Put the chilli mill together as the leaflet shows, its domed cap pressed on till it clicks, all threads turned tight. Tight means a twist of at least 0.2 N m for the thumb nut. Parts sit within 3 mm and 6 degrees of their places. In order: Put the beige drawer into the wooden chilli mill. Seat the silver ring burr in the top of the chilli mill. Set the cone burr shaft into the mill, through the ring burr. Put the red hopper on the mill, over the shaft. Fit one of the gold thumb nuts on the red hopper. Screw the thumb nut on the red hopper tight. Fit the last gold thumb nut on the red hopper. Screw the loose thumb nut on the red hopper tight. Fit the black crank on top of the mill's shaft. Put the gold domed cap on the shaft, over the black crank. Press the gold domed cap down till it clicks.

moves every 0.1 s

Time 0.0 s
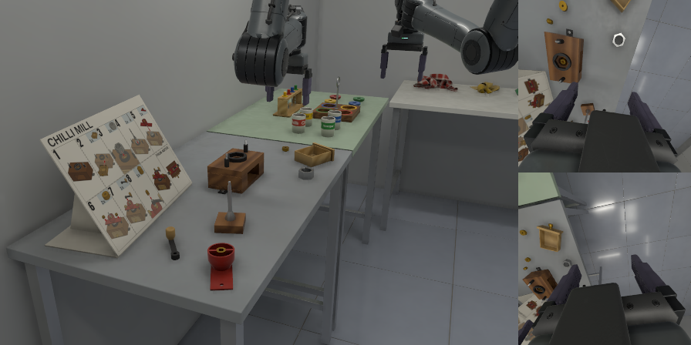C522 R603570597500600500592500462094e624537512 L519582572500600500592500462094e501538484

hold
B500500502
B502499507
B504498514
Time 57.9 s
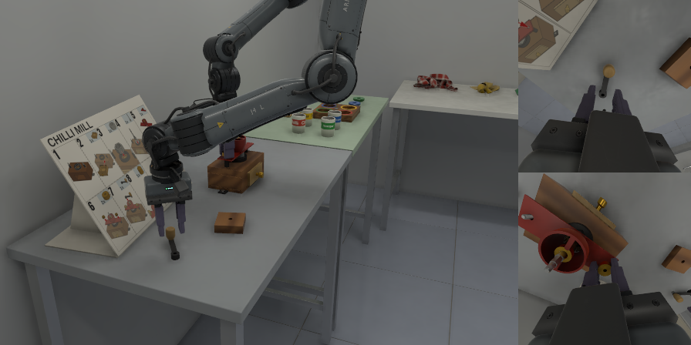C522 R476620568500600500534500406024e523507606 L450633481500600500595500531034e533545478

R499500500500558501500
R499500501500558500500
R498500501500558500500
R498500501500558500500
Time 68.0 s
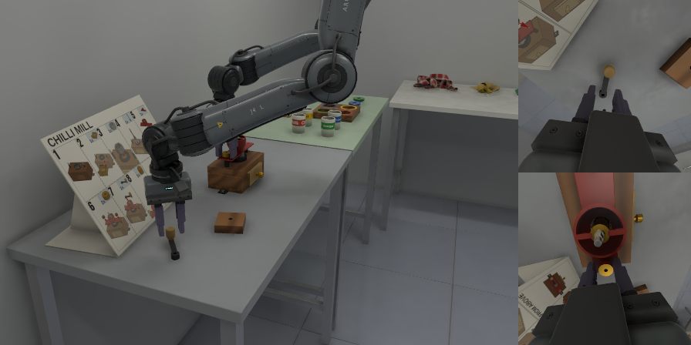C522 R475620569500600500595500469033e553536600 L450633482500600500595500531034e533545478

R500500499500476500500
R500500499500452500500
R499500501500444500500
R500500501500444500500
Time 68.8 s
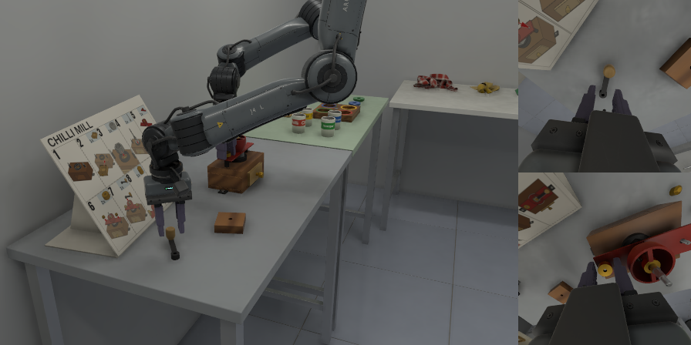C522 R475620568499600500553500585033e541528606 L450633482500600500595500531034e533545478

R500499500500444500500
R500499500500444500500
R500500500500444499500
R499500499500444499500
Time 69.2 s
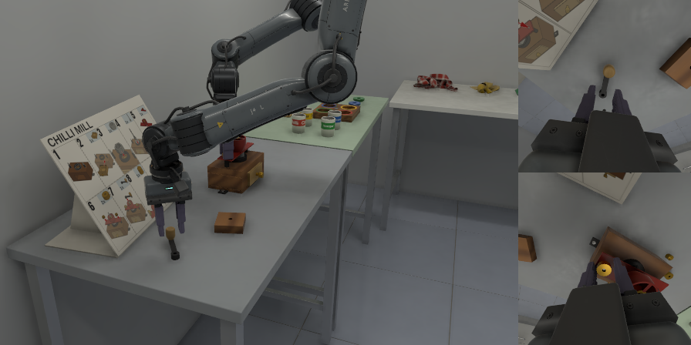C522 R476620569500600500461500592033e535522608 L450633482500600500595500531034e533545478

R500499499500444500500
R500499501500444500500e487486500
R500500501500443500500
R499500500500444500500
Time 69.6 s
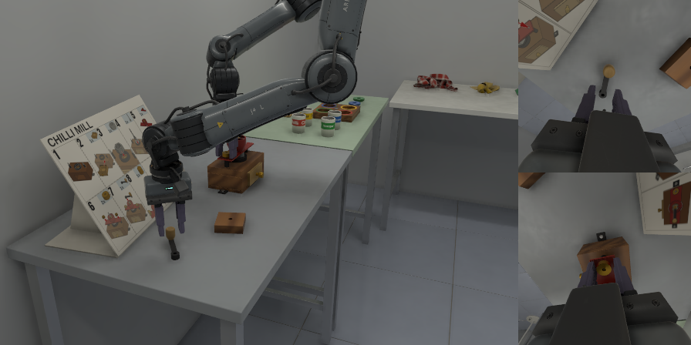C522 R475620569500600500405500530033e529516607 L450633482500600500595500531034e533545478

R501500499500444500500
R500500499500444500500
R500500500500444500500
R500499500500443500500
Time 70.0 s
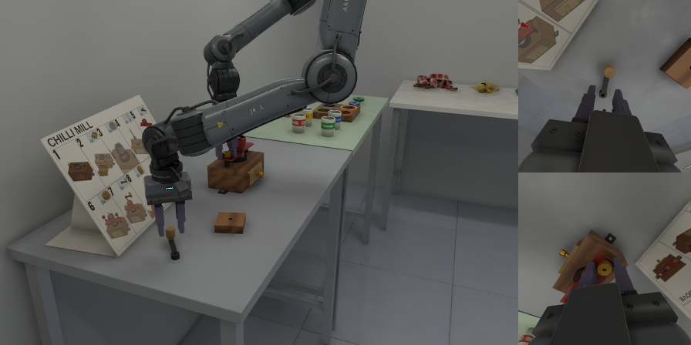C522 R475620568500600500415500447033e526512607 L450633481500600500595500531034e533545478

R500499500500443500500
R500500500500444500500
R500500500500444500500
R500500500500444500500
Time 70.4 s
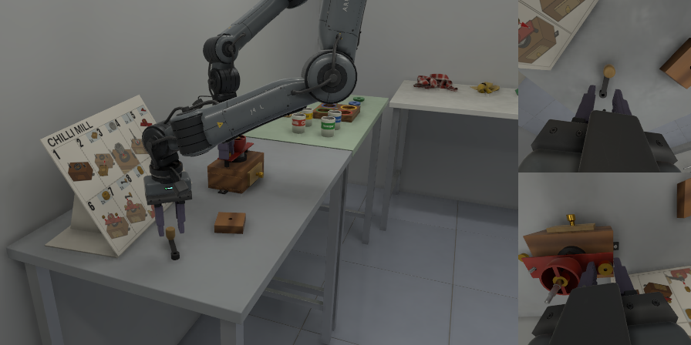C522 R476620568500600500474500403033e522507605 L450633482500600500595500531034e533545478

R500500500500444500500e497495498
R500500500500447500467e500500500
R500500500500465500500
R500500500500484500500
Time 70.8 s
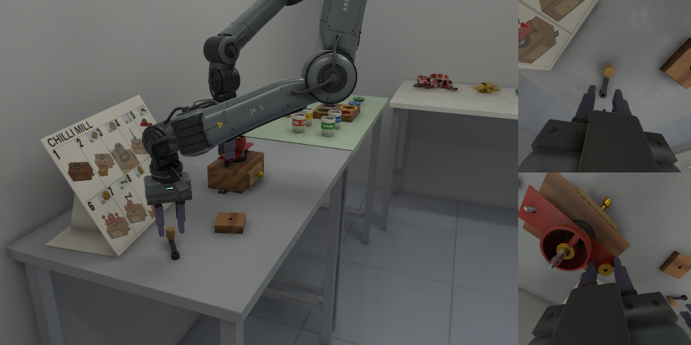C522 R476620568500600500554500416033e521505605 L450633482500600500595500531034e533545478

R500500500500495500500e502502501
hold
hold
hold
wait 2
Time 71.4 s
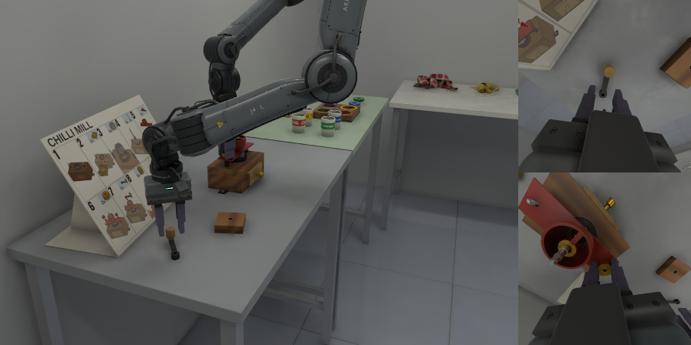C522 R476620568500600500558500418024e522506605 L450633481500600500595500531034e533545478

R499500501500524500500
R499500501500548500500
R499500501500557500500
R499500501500558500500
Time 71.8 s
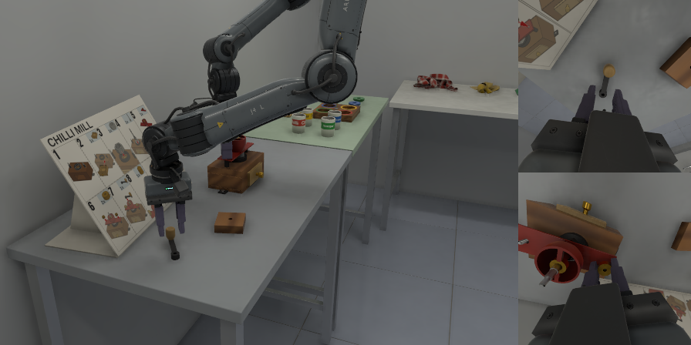C522 R476620568500600500504500400024e524509606 L450633481500600500595500531034e533545478

R499500501500558500500
R499500501500558500500
R499500501500558500500
R499500501500557500500
